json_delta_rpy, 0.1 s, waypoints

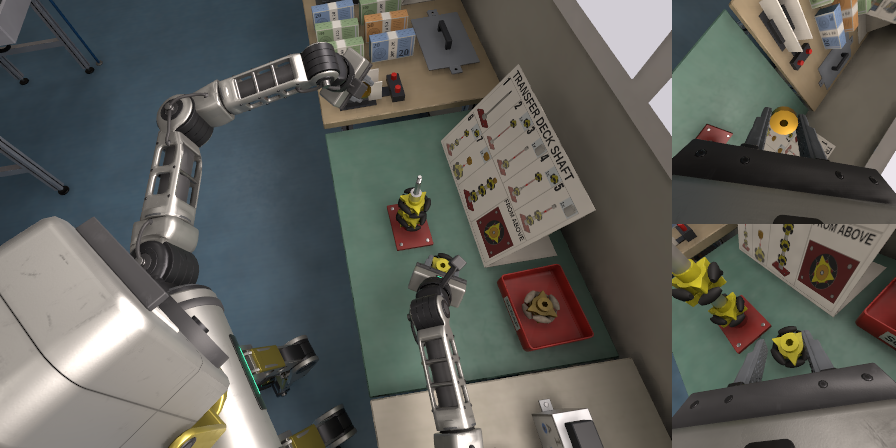R 552 41 101, 62 44 -65, 58 -81 0, 49. L 584 443 308, 57 23 -79, 79 13 60, 35. Base. Camera 237 -134 958, 16 42 -89, 86 -50 -8

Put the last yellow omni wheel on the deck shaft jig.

{"right": {"position": {"x": -0.8, "y": -5.6, "z": -9.6}, "rotation": {"roll": 0.0, "pitch": -0.1, "yaw": -0.3}}, "left": {"position": {"x": -0.2, "y": 0.1, "z": 0.3}, "grip": 0.23}, "base": {"forward": 0.4, "left": 0.1, "turn_left": 0.0}}
